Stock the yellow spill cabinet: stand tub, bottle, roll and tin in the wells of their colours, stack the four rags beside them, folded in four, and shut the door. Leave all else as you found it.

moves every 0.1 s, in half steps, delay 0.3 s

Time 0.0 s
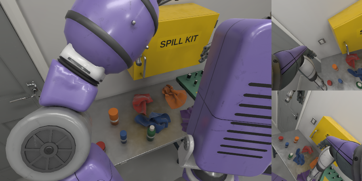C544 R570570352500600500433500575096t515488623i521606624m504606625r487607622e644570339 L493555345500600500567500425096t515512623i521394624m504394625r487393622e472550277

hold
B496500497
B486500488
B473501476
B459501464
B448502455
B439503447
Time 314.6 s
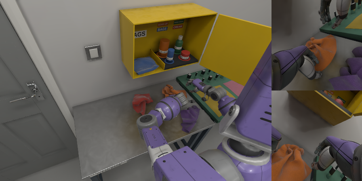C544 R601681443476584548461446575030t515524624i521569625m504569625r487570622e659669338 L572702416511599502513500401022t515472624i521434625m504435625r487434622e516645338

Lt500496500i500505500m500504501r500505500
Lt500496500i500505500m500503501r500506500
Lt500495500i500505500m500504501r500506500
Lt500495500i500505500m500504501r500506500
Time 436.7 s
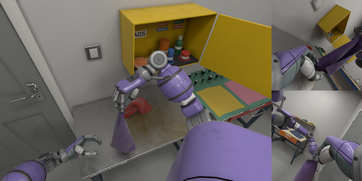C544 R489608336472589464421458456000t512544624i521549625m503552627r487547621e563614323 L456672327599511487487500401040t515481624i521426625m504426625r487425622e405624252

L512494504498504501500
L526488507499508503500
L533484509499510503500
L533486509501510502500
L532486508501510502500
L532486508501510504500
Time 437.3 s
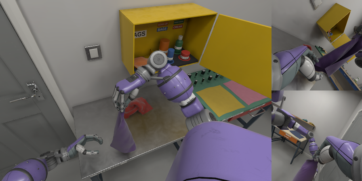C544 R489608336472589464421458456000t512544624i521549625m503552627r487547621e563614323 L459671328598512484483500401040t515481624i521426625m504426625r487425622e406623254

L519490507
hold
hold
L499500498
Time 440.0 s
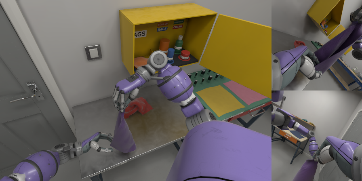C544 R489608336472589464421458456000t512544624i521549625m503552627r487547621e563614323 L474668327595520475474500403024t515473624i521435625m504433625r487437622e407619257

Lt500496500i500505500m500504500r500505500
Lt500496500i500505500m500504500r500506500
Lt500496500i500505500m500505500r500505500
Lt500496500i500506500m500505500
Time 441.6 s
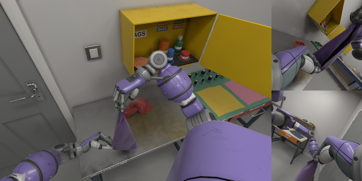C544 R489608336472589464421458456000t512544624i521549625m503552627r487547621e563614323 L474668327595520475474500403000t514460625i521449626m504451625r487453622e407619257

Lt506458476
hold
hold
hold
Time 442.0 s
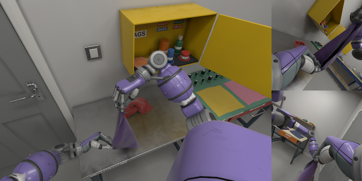C544 R489608336472589464421458456000t512544624i521549625m503552627r487547621e563614323 L474668327595520475474500403000t515460625i522449626m507452624r487453622e407619257

hold
hold
hold
hold
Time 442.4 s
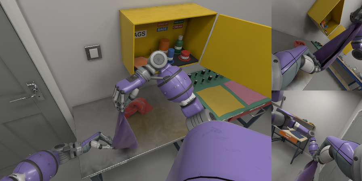C544 R489608336472589464421458456000t512544624i521549625m503552627r487547621e563614323 L474668327595520475474500403000t515460625i522449626m507452624r487453622e407619257

hold
hold
hold
R502512503500510500500 L485504496503488505500
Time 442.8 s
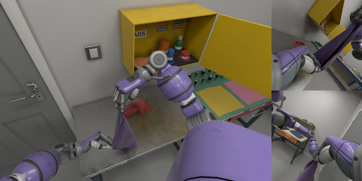C544 R489608336472589464421458456000t512544624i521549625m503552627r487547621e563614323 L474668327595520475474500403000t515460625i522449626m507452624r487453622e407619257

R503522508498520501500 L471508493506478508500
R504526509497524502500 L462508490505472511500
R503526508497524502500 L464506490505472511500
R504528509497526502500 L464504493508470512500
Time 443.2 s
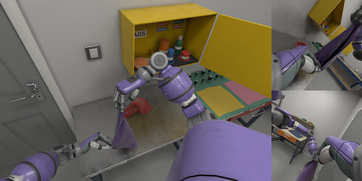C544 R489610337470589466418457461000t512544624i521549625m503552627r487547621e566617322 L471669326596523483482501402000t515460625i522449626m508451625r487453622e404619253

R502526511498526501500t508537478 L468504492508472512500
R504524509498524501500 L468502492507472510500
R503524508498524504500 L468498492507472510500
R503524508498524504500e540516485 L469496494507472510500
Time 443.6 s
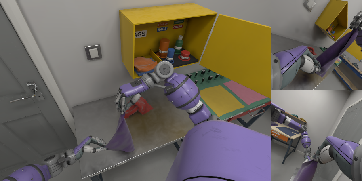C544 R489616339463588470413456477000t512545623i522549625m503552627r487547621e574622320 L464670326595532503502505400000t515460625i522449626m508451625r487453622e398620241

R504522509497526502500e542510484 L471494493508472512500
R504520509497526502500 L474494493508472512500
R501520509498526501500i496476487 L475492495507472510500
R501520509498526501500 L475490495507472510500
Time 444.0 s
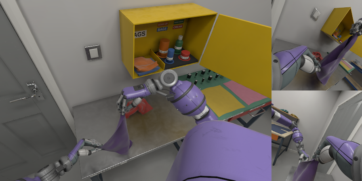C544 R490620341457587476411454493000t512547623i522549625m503553628r487547621e582625317 L458670325590538523521511403000t515460625i522449626m508451625r487453622e394625229

R501516509498526501500m502482490 L475486495507472510500
R504516509497526502500t508535479 L473484496508470512500
R503514508497524502500 L474480498508472512500
R501512509497524502500 L473478499504478514500
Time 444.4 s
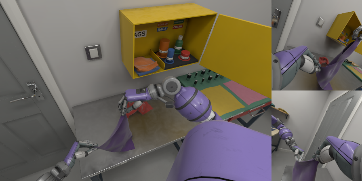C544 R490624343452586483412453510000t512547623i522549625m503554628r487547621e589627314 L453668325580543541538517409000t514460625i522449626m508451625r487453622e396639215

R502510511499526503500 L475474502501488516500
R501508509499526503500 L478472503501494519500
R503508508498526501500 L479470505499496520500
R503506508498526501500 L481468503499496520500
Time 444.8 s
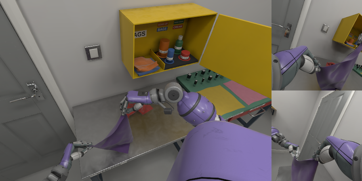C544 R490627345448585490416452526000t512547623i522549625m504554628r487547621e594627311 L447664325568550554549524416000t514460625i522449626m508451625r487453622e400648208

R502504511498526501500 L482466502497496521500
R501502509497526502500 L482464502497496521500
R501500509497524502500 L483460504497496521500
R501500509498524501500 L484458506497496521500e485464513
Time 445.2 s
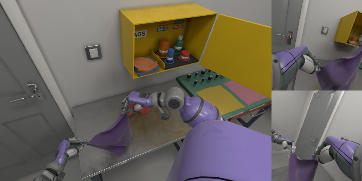C544 R491628347447585499423452541000t513547623i522549625m504554628r487547621e598626309 L442658325559559555547530417000t515459625i522449626m508451625r487453622e397643209

R501498509498526501500 L484456506497496521500e486464514
R501496509498526501500e503492501 L486456504496498519500
R503496508498526501500 L489456505496498519500
R503494508498526501500 L487452506497496521500
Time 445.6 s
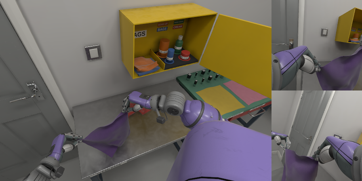C544 R491628349446584507432452555000t513547623i522550625m504553628r487547621e599626308 L439650327547568556545536418000t515459625i522449626m508451625r487453622e395636212

R501492509497526502500 L490450507497496521500
R499490510497526502500 L491448508497496521500
R499490510498526501500 L491446508497496521500
R501490509498526501500 L494446509497496521500
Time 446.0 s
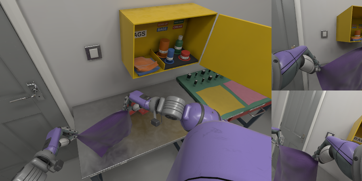C544 R491627351447583515443452567000t513547623i522550626m504554628r487547621e599626309 L436641328536575555541540418000t515459625i522449626m508451625r487453622e393631216

R501490509498524501500 L496446508499498520500
R501490509498524501500 L497446509499498520500
R501490509498524501500 L497448509499496520500
R501494504498516501500 L497466507
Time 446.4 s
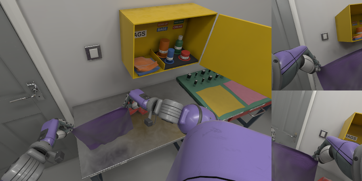C544 R491625353449583523457452577000t513547623i522550626m504554628r487547621e595627311 L434630329523581554537544418000t515459625i522449626m508451624r487453622e393627222

L497486502499498506500
R500500500
hold
L500500500
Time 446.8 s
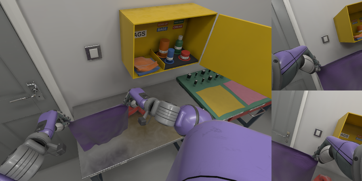C544 R491623355451583528466453582000t513547623i522550626m504554628r487547621e592627312 L433623331515583554534547418000t515459625i522449626m508451624r487453622e393624227

hold
hold
hold
hold
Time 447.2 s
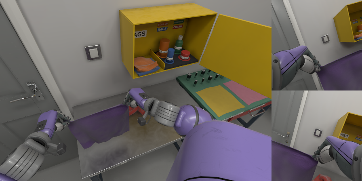C544 R491623355452583528466453582000t513547623i522550626m504554628r487547621e592627312 L433623331515583554534547418000t515459625i522449626m508451624r487453622e393624227

hold
hold
hold
hold
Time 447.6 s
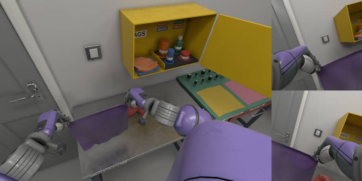C544 R491623355452583528466453581000t513547623i522550626m504554628r487547621e592627312 L433623331515583554534547418000t515459625i522449626m508451624r487453622e393624227

hold
hold
hold
hold
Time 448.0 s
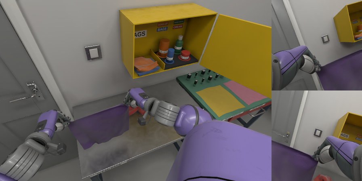C544 R491623355452583528466453581000t513547623i522550626m504554628r487547621e592627312 L433623331515583554534547418000t515459625i522449626m508451624r487453622e393624227

hold
hold
hold
R491510526 L490508524
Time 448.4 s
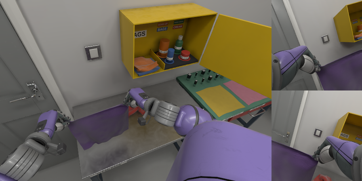C544 R491623355452583528466453581000t513547623i522550626m504554628r487547621e592627312 L433623331515583554534547418000t515459625i522449626m508451624r487453622e393624227

R480520549 L479516548e507502524
R475528563 L473524564
R475526563 L473522564
R475524563e469506511 L474522561
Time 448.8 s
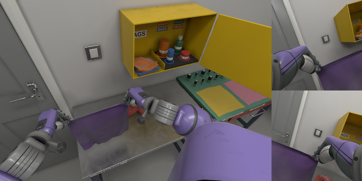C544 R490625359452583528466453582000t513547623i522550626m504554628r487547621e589628313 L432625335515583554534547418000t515459625i522449626m508451624r487453622e394624230

R475524563e466504511 L474522561
R475526563e463504510 L474522561
R475526563e463506510 L474522561
R475528560 L474524558
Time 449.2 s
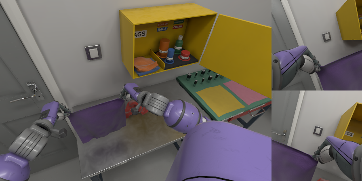C544 R485630370452583527466453582000t513547623i522550626m504554628r487547621e585630315 L427629346515583553534547418000t515459625i522449626m508451624r487453622e396626235

R478526553 L478524553
R484526540 L482524541
R488530529500502500500 L487528528500500500500
R496532515499502498500 L493532512499500498500
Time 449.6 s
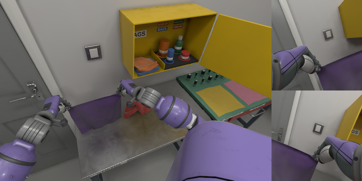C544 R479636384452583527466453582000t513547623i522550626m504554628r487547621e575631318 L421634360515583553534546418000t515459625i522449626m508451624r487453622e401627245

R502532499497500499500 L501530497497500499500
R509528484496500498500 L506528484496500498500
R514526474496500498500 L511526473496500498500
R516524463493500497500 L514524464493500497500
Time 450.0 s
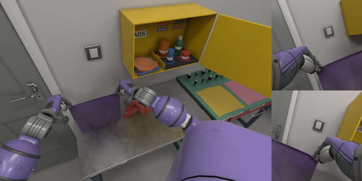C544 R478642387452584527466454582000t513547623i522550626m504554628r487547621e573633318 L420640363515584552534545418000t515459625i522449626m508451624r487453622e403629246

R517522457493500497500 L517522457493500497500
R520520455492502496500 L519520453493500497500e485500467
R520522455492502496500 L518522452493500497500
R520524455491500497500 L519524453491502497500
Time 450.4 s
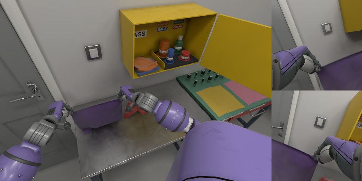C544 R481647380453585523465458584000t513547623i522550626m504554628r487547621e577636315 L423645356517585549535542416000t515459625i522449626m508451624r487453622e401632242

R519528456491500497500e531502489 L519528456489502495500
R518528459491500497500 L518530459489500495500
R518532459489500495500 L517532457489500495500
R519534461489500495500 L516532460491500497500
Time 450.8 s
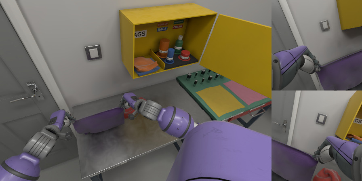C544 R485652371455588519465464586000t513548623i522550626m504554628r487547621e583637313 L427650347519588545535536414000t515459625i522449626m508451624r487453622e398633235

R518534462489500495500 L515534461491500497500
R516534460489500495500 L516536460489502495500
R516534463492500496500 L515534461489502495500
R516536463492500496500 L514534464491500497500
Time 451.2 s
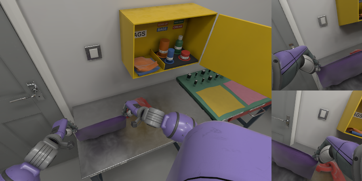C544 R488658363458590513464470588000t513548623i522550626m504554628r487547621e587638311 L430656339520590540537531412000t515459625i522449626m508451624r487453622e397634231

R515534468492500496500 L514532467492500496500
R515534468491500497500 L514532467492500496500
R513532469491500497500 L512532468493500497500
R513534469492500496500 L513534469492500498500
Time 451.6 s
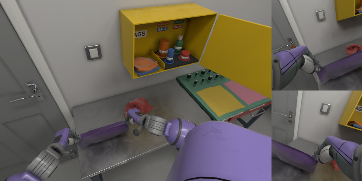C544 R492666354460592508463477590000t513548623i523550626m504554628r487547621e592641307 L434664330523591533537523410000t515459625i522449626m508451624r487453622e396636225

R514534471493500497500 L512534471492502498500e496498483
R514534471493500497500 L512534471492500496500
R513530472493500497500 L511530473492500496500
R508520483 L507520481
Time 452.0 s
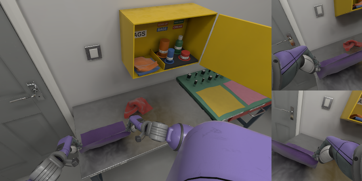C544 R494673348462593502463482591000t513548623i523550626m504554628r487547621e595642305 L436671324525593528538518409000t515459625i522449626m508451624r487453622e396637222

L502508492
R500500500
R500500500499500498500
hold
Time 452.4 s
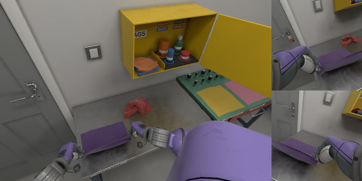C544 R496677344463593500463485592000t513548623i523550626m504554628r487547621e596644303 L438675320527593525538514409000t515459625i522449626m508451625r487453622e396638219

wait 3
R502500496 L502500496 B502500500
R504500492 L504500492 B504500500
R507500488 L504500488 B507500500
R507500486e512492497 L506500484 B509500500
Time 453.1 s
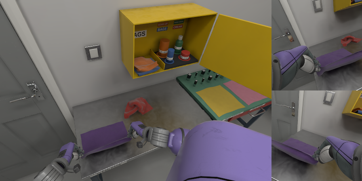C544 R496677344464593499462486592000t513548623i523550626m504554628r487547621e596643303 L438675320527593525538514409000t515459625i522449626m508451625r487453622e396638220

R510500479 L507500478 B512500501
R510500476 L509502474 B514500501
R512502475 L511502473 B515499500
R513502472 L513500472 B515499500
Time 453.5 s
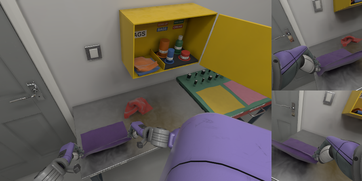C544 R496677344464593499462486592000t513548623i523550626m504554628r487547621e597643304 L438675320527593525538514409000t515459625i522449626m508451625r487453622e395637220

R514500471 L513498472 B515500500
R513498472 L512498471 B515500501
R509500474 L508500476 B514500501
R510500479 L509502477 B513500501
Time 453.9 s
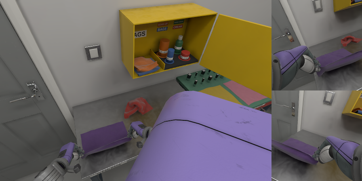C544 R496677344464593499462486592000t513548623i523550626m504554628r487547621e598642309 L438675320527593525538514409000t515459625i522449626m508451625r487453622e391637222

R511500481 L509500482 B511500500
R507500486 L505498487 B508500500
R505500489 L503498491 B505500500
L503500493
